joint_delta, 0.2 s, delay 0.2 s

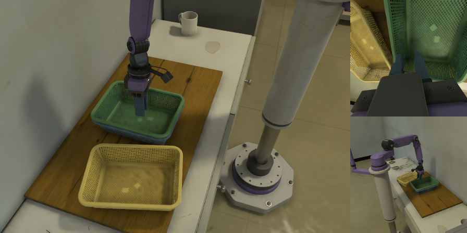R joints 10 12 89 81 62 14 -48, 495 -125 151, 13 18 -97, -56 -80 -22, 25. Camera 680 499 833, -29 -60 -75, -89 45 -1

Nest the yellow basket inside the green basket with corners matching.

R475417528410354529704500
